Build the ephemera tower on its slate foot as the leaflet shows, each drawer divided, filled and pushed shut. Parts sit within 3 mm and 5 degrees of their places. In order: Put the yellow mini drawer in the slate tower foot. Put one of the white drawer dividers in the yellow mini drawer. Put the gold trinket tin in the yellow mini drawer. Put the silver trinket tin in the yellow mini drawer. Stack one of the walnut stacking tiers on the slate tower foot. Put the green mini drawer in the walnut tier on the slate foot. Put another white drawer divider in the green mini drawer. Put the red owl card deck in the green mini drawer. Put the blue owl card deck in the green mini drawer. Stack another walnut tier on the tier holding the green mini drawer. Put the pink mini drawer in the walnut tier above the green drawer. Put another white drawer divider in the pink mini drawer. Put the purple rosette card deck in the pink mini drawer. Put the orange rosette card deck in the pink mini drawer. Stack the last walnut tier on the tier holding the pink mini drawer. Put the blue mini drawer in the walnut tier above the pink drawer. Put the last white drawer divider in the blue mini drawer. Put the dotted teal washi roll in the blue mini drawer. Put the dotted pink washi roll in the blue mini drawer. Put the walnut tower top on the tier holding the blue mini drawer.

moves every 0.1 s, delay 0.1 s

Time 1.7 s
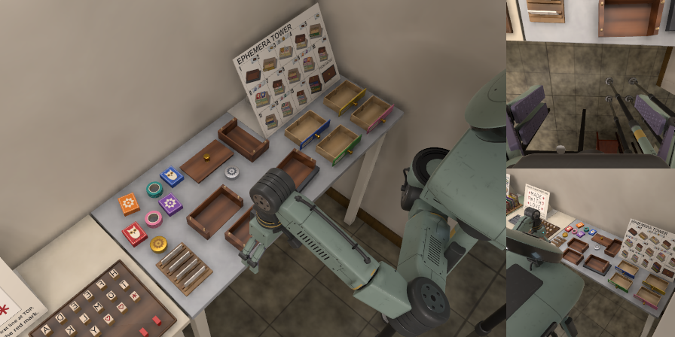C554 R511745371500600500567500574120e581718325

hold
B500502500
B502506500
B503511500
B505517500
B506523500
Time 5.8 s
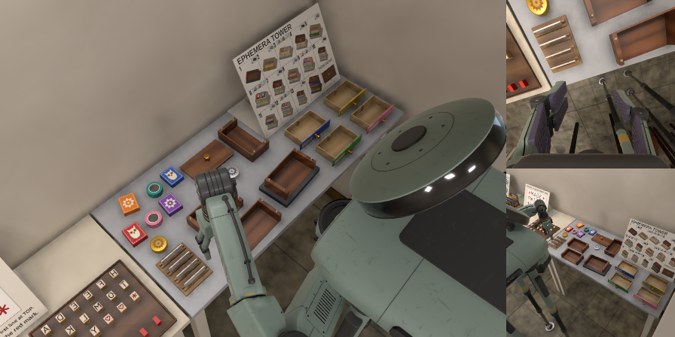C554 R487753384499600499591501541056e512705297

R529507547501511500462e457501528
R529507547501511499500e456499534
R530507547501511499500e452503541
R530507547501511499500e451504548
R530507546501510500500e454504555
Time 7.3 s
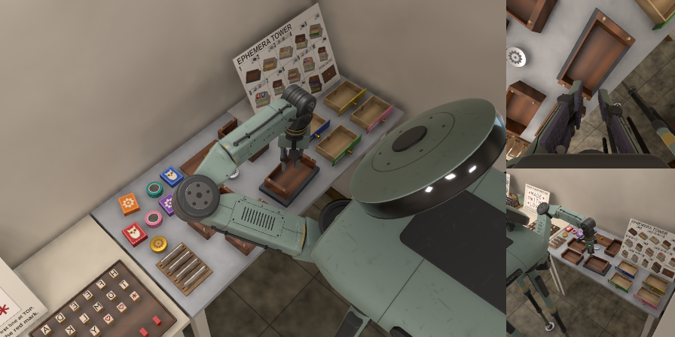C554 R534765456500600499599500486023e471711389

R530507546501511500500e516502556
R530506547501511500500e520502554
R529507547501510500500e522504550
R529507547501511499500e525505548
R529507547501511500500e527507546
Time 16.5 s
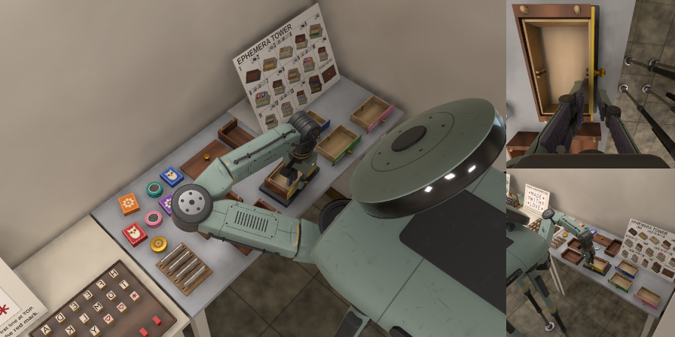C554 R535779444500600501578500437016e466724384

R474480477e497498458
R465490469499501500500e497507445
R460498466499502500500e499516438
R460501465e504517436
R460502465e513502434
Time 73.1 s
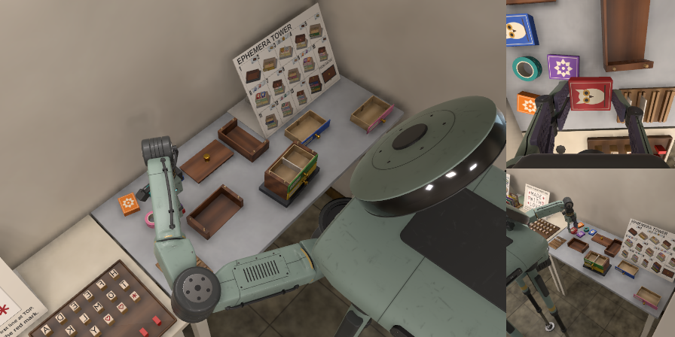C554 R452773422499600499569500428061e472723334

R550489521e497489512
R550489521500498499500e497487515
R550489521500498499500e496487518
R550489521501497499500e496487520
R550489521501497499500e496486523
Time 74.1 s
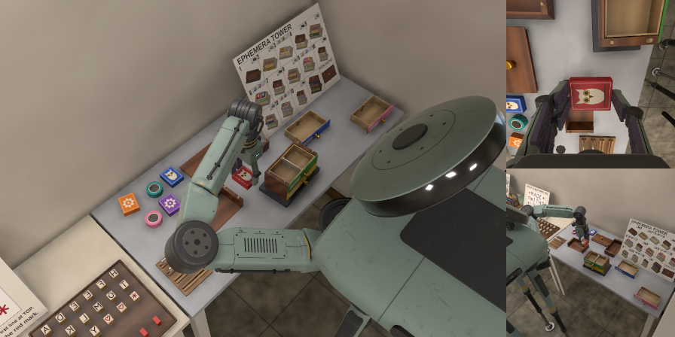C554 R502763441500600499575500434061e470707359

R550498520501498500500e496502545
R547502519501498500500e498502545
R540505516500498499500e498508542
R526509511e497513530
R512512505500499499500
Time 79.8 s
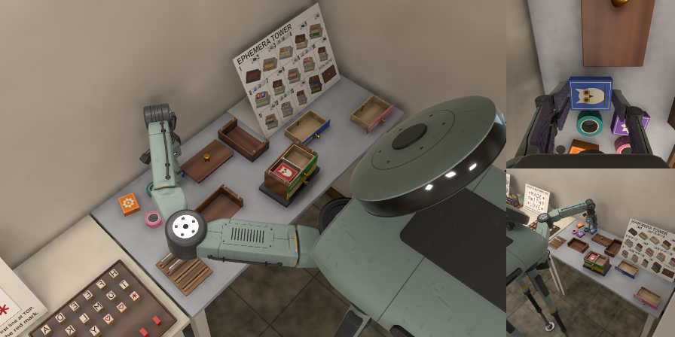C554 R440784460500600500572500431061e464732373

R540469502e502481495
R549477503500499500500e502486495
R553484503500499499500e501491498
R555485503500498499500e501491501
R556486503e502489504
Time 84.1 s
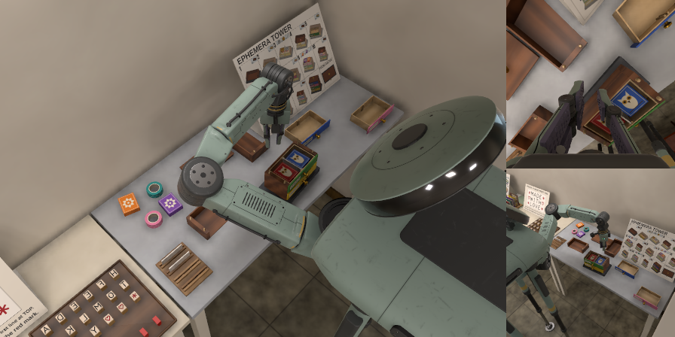C554 R513766474501600500598499518020e472711394

R468504514500469501500e502494499
R468506514501468501500e501497500
R470510513501470500500e500501502
R474520512500474500500e499505503
R480528509500480500500
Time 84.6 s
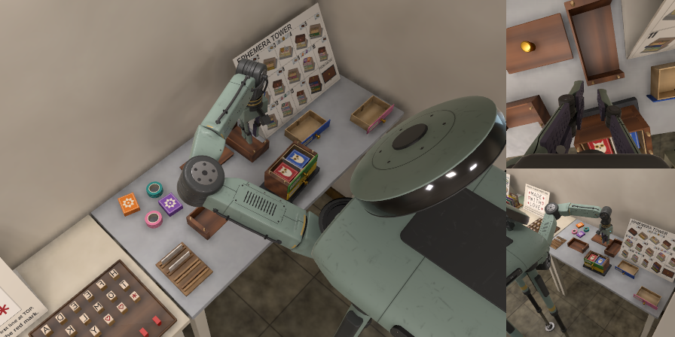C554 R497771482501600500575500566020e472711395

R489528505500489501500
R496521502
R500512500
hold
R500500500501500500500
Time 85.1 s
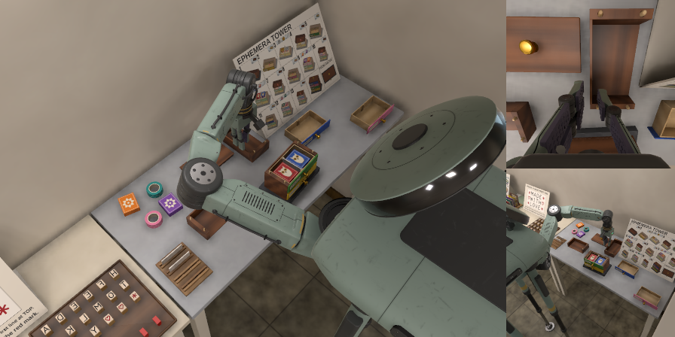C554 R494780483500600499568500573020e471715396

hold
R500501500
R500507500
R500514500
R500518500
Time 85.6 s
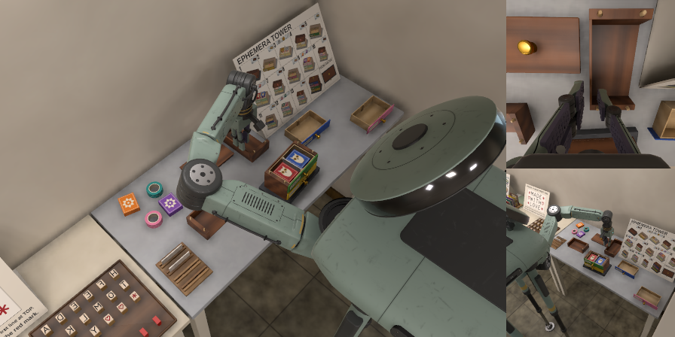C554 R494783483500600500568500573020e471717396

R500519500500499500500e499506502
R500517500e499504501
R501513500500500500480
R500508500
R500504500
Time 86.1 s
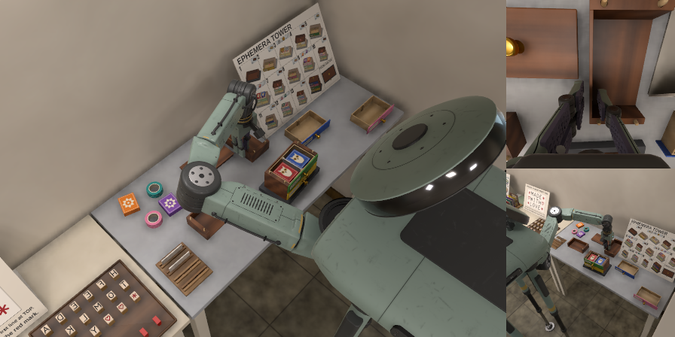C554 R494790483500600500568500574018e470719396

hold
hold
hold
hold
hold
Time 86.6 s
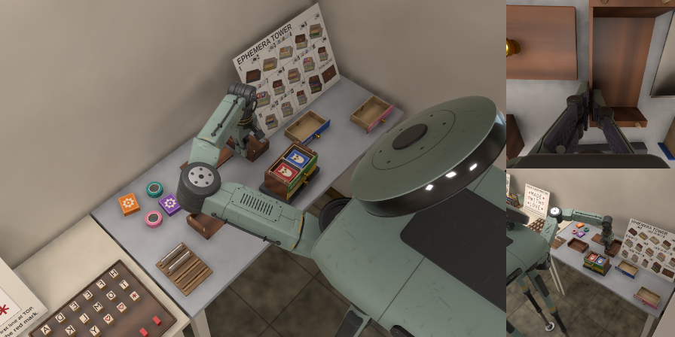C554 R494791483500600500568500574003e470720396

R500490500
R500478500
R500464501
R500455500e506478498
R502449497e507473495
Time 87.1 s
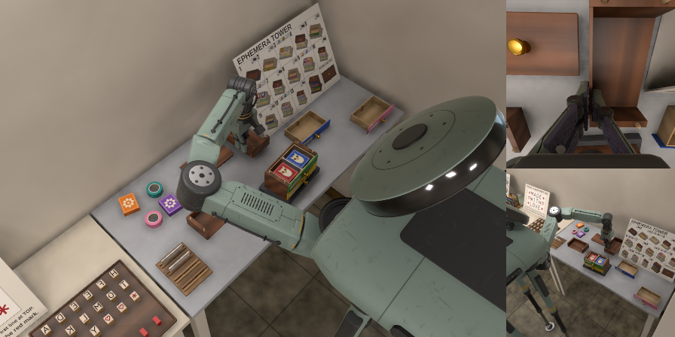C554 R494778483500600500568500574003e471714396

R507450493e504482493
R515463485e499496491
R521477478500503500500
R523489475500511500500
R522495476500519500500
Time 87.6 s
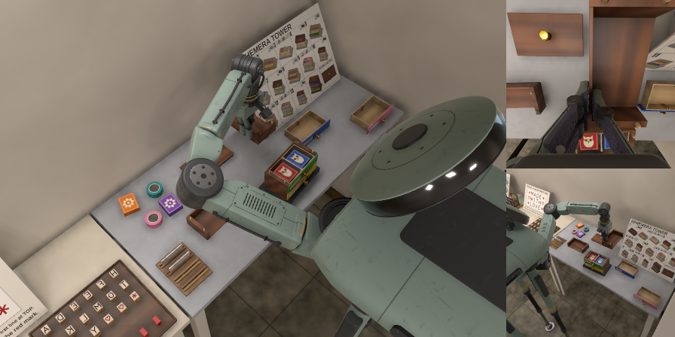C554 R502760474499600501572500569003e471709390

R519499481499526499500
R515499485499530499500e496507495
R511500488499531499500e497507496
R511499488500532500500e498502495
R511499489500531500500e499500495
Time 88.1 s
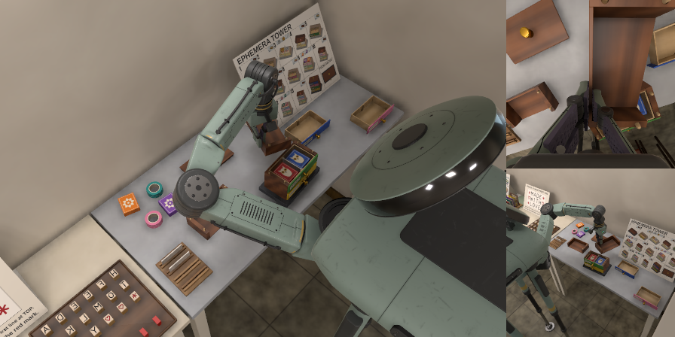C554 R509760467501600500596499529003e469712386

R511499489500531500500e498504497
R511499489500532500500e496511498
R510499489500531500500e496511499
R511499489499532500500e497509500
R510500489499530500500e497510500
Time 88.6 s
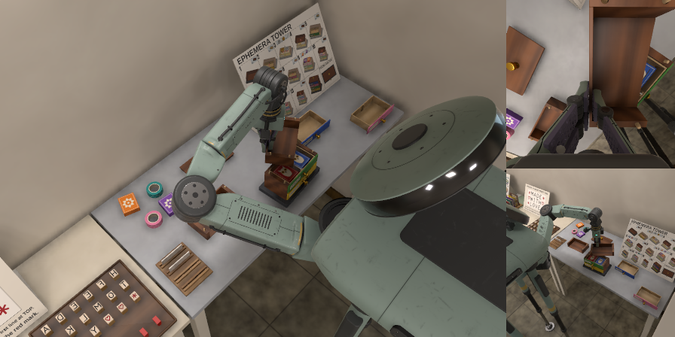C554 R515759460500600500594500466003e468715385

R509503490500527499500e498506498
R507506492500522499500e499502496
R505509495500513500500
R503511498500506500500
hold
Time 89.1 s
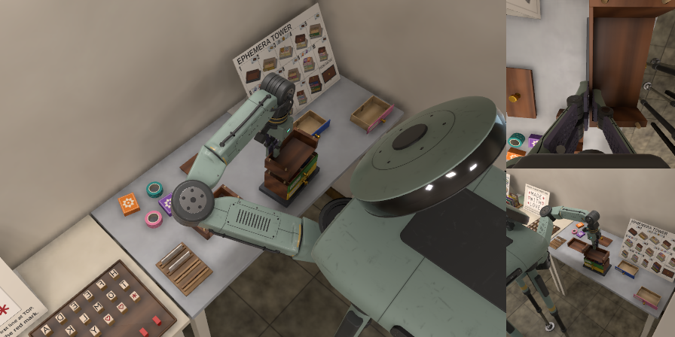C554 R518763457500600500578500438003e467718384

R500502500
hold
hold
R500501500
R500502499
R501504499
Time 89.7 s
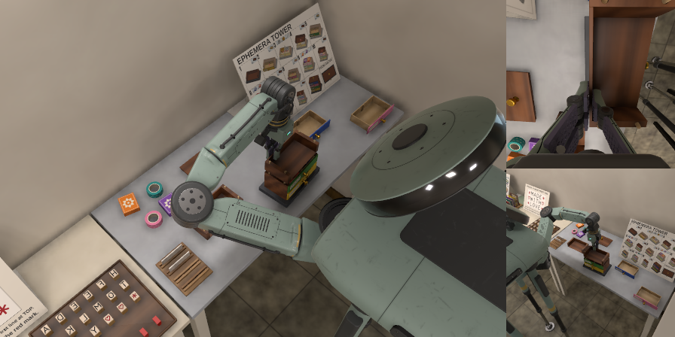C554 R518764456500600500578499437003e467719384

R500505500
R500505500
R500505500
R500504500
hold
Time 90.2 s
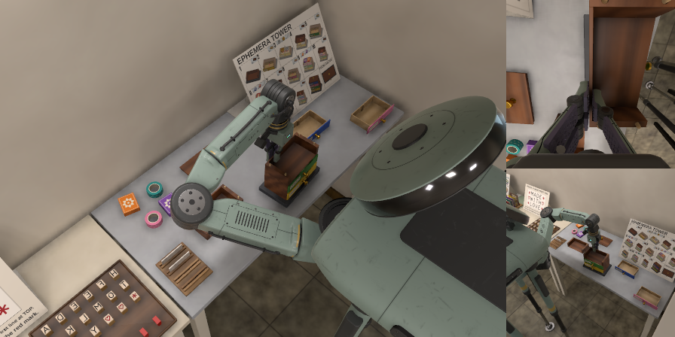C554 R518766456500600500578500437003e467720384

hold
R500501500500499500514
R500501500500500500510
hold
hold
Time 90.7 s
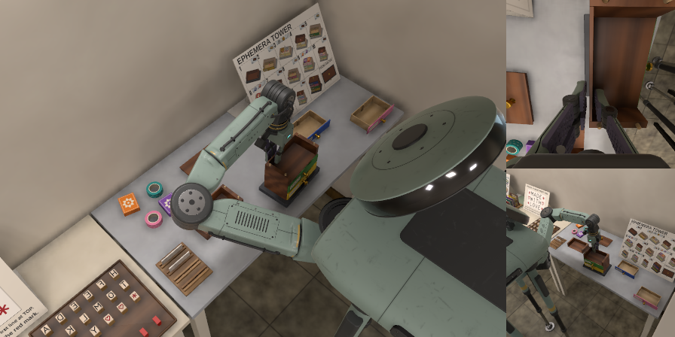C554 R518767457500600500578500437016e467720384

R500494500
R500485500
R506476504500500500507
R516472511e509479518
R528477519e513478531
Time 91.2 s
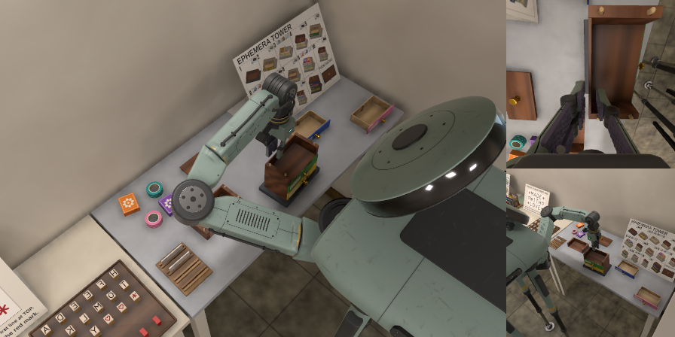C554 R523756459500600500578500437023e469715387

R539486525500501500500e517482542
R544495529500502500500e520487547
R547500531e523489549
R547504531500501500500e525492547
R545507530501502500500e527496545
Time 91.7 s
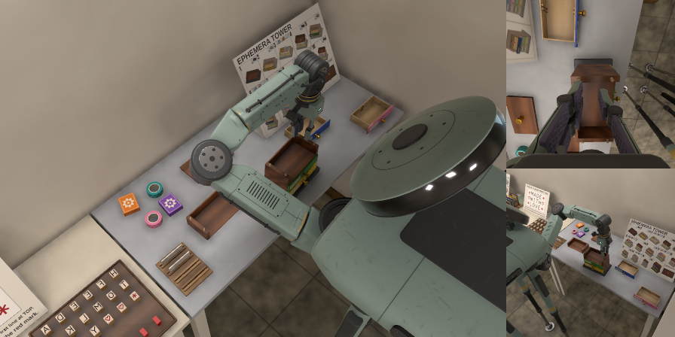C554 R544755473500600499577499436023e480708411

R546510531e529499544
R546513531501501499500e531502542
R545515530501501499500e532504540
R544517529501502500500e534506538
R545518530e536508537
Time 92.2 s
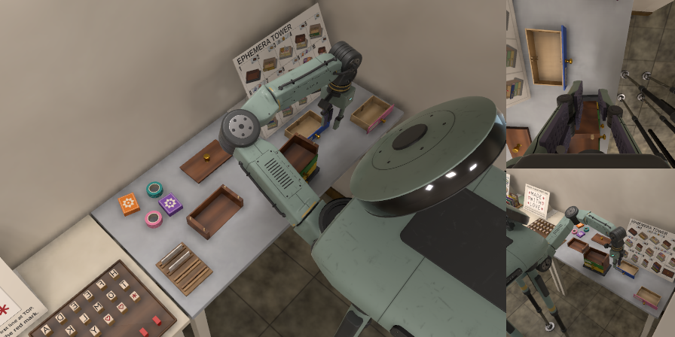C554 R568761488500600499575499434023e498709433

R545518530e538509534
R544517530501501499500e540509531
R545517530501502499500
R544517530
R545518530501501500500e547514525
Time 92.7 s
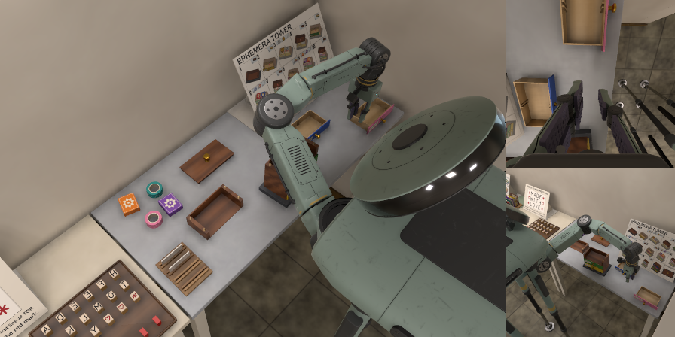C554 R592770503500600499573499432023e520715449

R541519528501501500500e546512520
R539521527501502500500e544514517
R529521521
R517521512
R506515505
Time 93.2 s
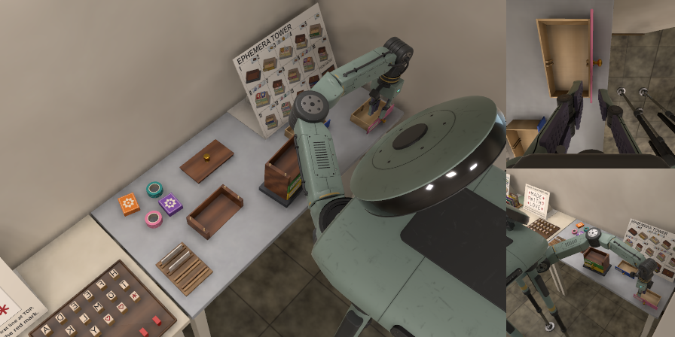C554 R610781514500600499572499430023e541722457

R501508502
hold
hold
R499500500
hold
R500501500
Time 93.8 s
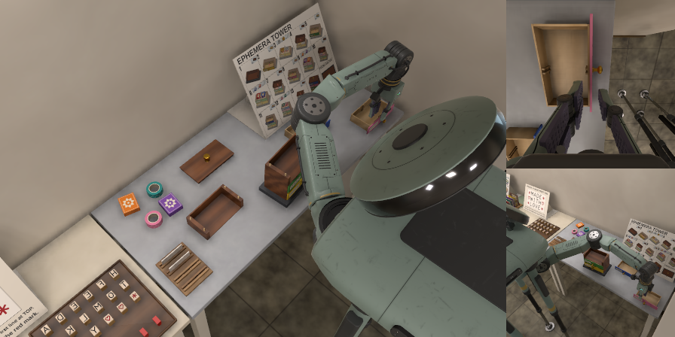C554 R610782515500600499572500430023e540723457

R500506500501500500500
R500513500
R499517500
R499518500
R500516500e498505500
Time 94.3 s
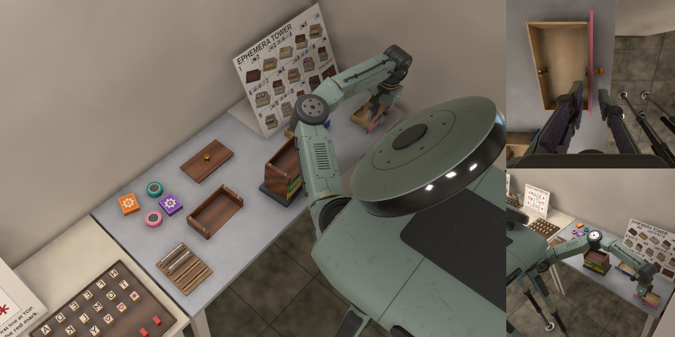C554 R610788515500600500572500430023e540726457

R500512500500500500477
R500507500
R500504500
hold
R500500500
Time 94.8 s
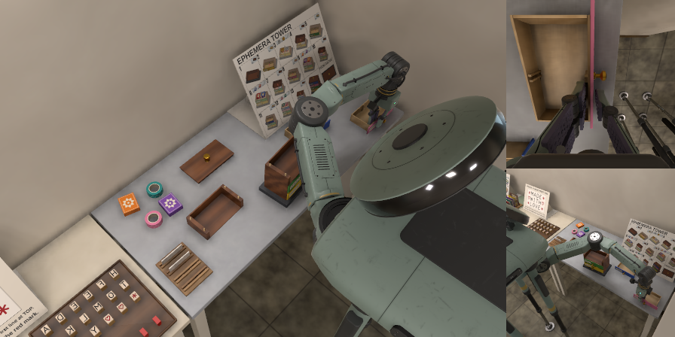C554 R610792515500600500572500430007e540727458

hold
hold
hold
hold
R499490499
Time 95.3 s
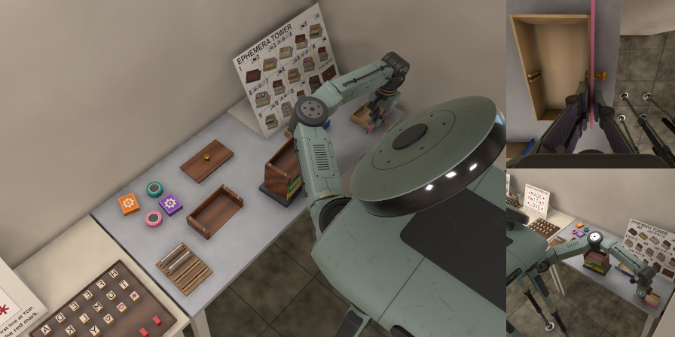C554 R610792515500600500572500430006e540727458

R497479497
R490469489
R482465480501499499500e472477489
R474466472e462475484
R469471467500499499500e458479481
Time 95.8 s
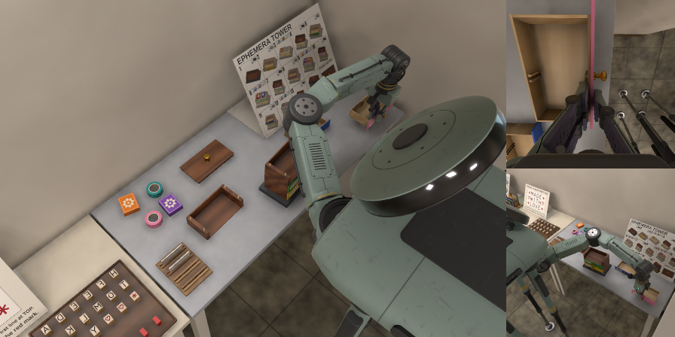C554 R604779509501600502572501431006e529718453

R467474465e458481478
R467475465499499500500e460483476
R467474464499498500500e462484474
R467474464500498500500e463484471
R468475465e465487470
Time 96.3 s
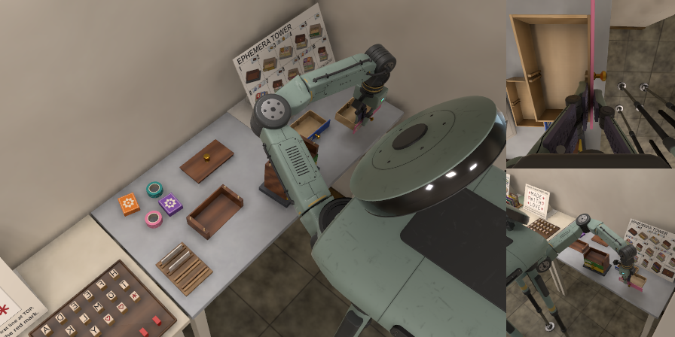C554 R585764489502600503574501433006e507709440

R467476465499499499500e466489468
R466476464499499499500e466490465
R465479463500499500500e467492463
R465483462500499500500e468495460
R464487460500498500500
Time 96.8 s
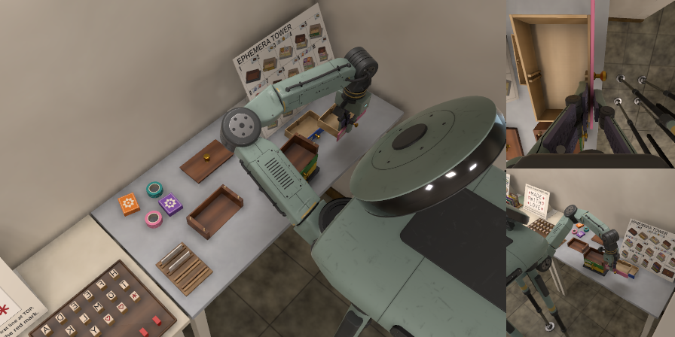C554 R569754473503600504575501434006e489705422

R463492460
R462496460500499499500
R463499460499499499500e470513450
R463501460499498499500e474514448
R467503464e479516452
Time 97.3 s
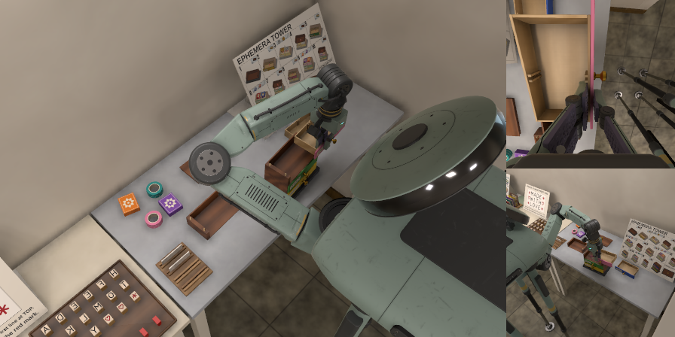C554 R548751450504600506577500437006e473710397

R471506469500499500500e483518458
R481510481e490515473
R491512491e494510487
R498508497
R500503499
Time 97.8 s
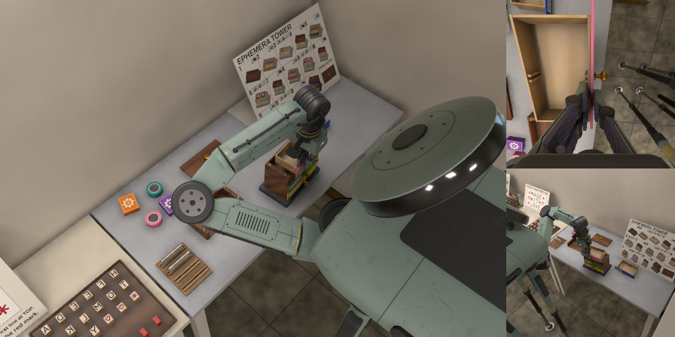C554 R539755441504600506578500437006e468717384

hold
hold
R500502500
R500505500500499500500
R500507501
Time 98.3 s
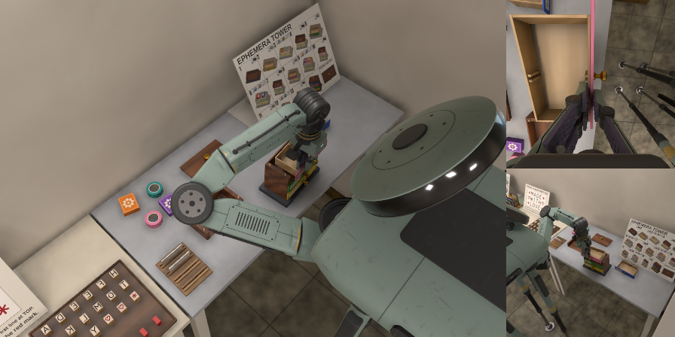C554 R539757441504600505578500438006e467717384

R500507501
R499506499
R498504498
R499505498
R500507500
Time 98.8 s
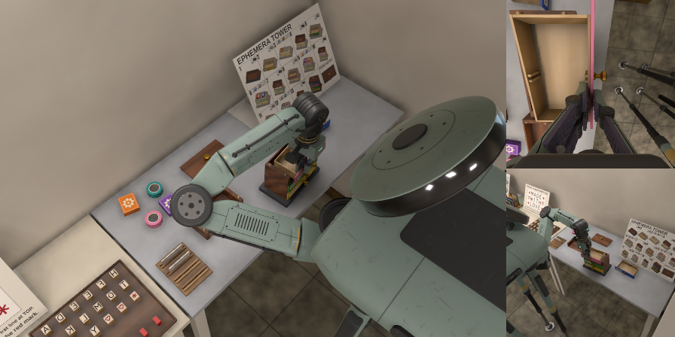C554 R539759441504600506578500438006e467719383

R500509500499500501500
R500511501497500502500
R501513501496500503500
R500512502496500503500
R497508504
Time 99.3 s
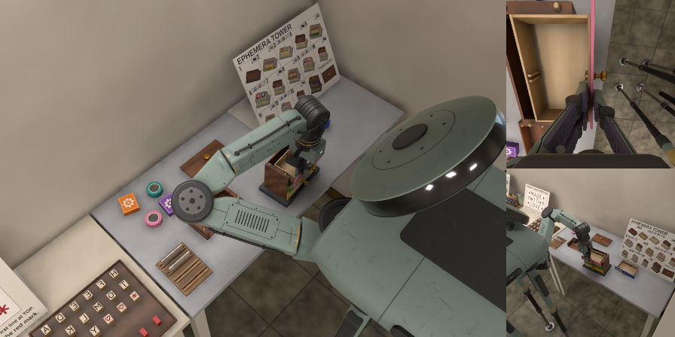C554 R539766441500600500578500437006e468719387

R492504507
R490502507
R492501506
R495500504
hold
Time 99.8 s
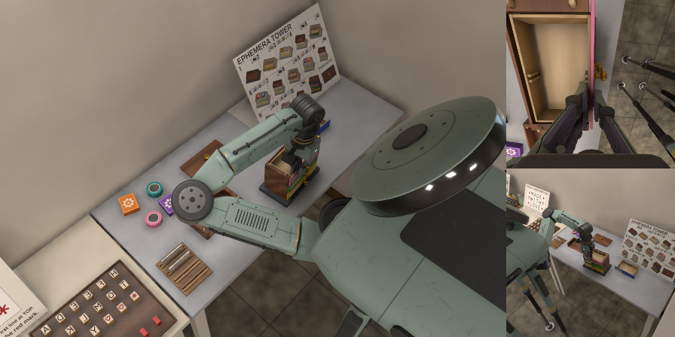C554 R535767444500600500578500438006e467721387

hold
hold
R500500500500500500514
hold
hold
hold
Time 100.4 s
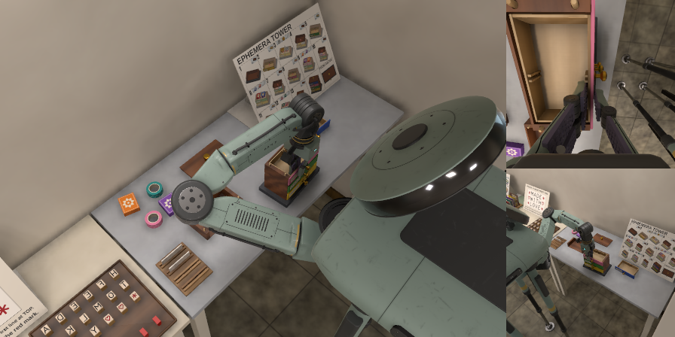C554 R535767444500600500578500437017e467721387

hold
hold
R500495500e501494498
R500485500
R496476497500500500496
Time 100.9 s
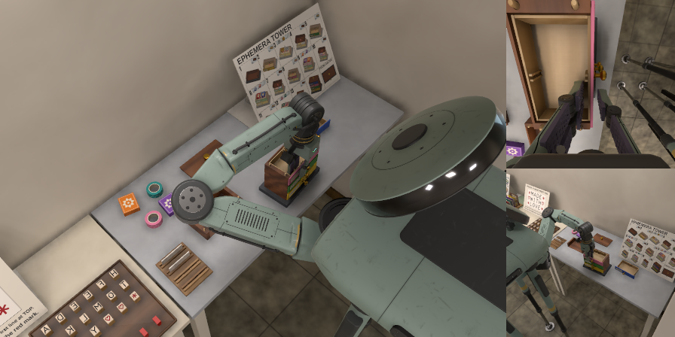C554 R535763444500600500578500437020e468719387

R489470492e500487484
R478476484e500483464
R467487475500501500500e498492447
R459499469e500498435
R457507468500502500500e506499432
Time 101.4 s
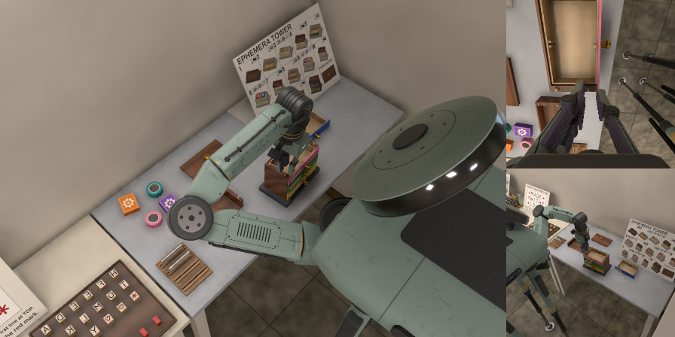C554 R520755433500600501577500437016e467715366

R456511468e510502433
R457512468499501500500e514503437
R457513468499501500500e516507443
R458514469499502501500e516512451
R457515469500502501500e521507452
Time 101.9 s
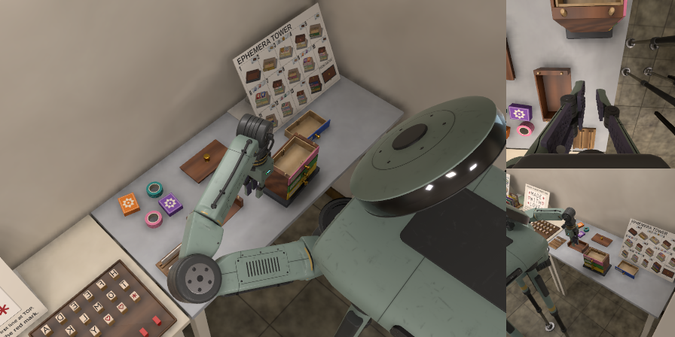C554 R499761419501600500576500434016e473718334

R457515468e522507456
R458514468500501501500e521511462
R458514470500502501500e522504467
R457514470e521502472
R457513469499501501500e517509476
